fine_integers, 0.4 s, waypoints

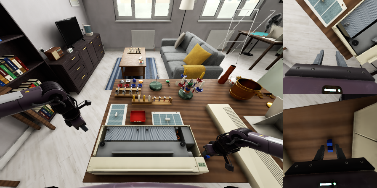R 291 -430 39, 0 0 -100, 4 100 0, 36. L 396 340 212, 0 0 -100, -71 -70 0, 40. Base. Head 0 45. Camera 136 -1 751, 70 0 -71, 0 -100 0
29108,-43038,3912,557,31392,-21,3585,39627,34010,21229,28975,-12067,20,3985,0,0,0,-8,7864

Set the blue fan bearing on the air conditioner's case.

29136,-43016,2870,571,31396,-25,3585,39602,34023,21277,28977,-12066,19,3985,12,-17,-5,-6,7864
